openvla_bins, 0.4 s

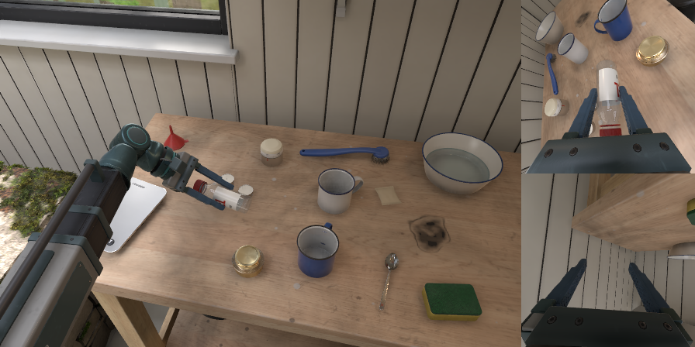R 490 275 571, 78 -5 62, -53 -58 62, 80. L -86 52 914, 76 47 45, -38 88 -27, 41. Camera 767, -4 -71 -70

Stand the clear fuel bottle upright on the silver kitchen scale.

128 128 128 128 128 128 255 96 126 131 181 142 146 98
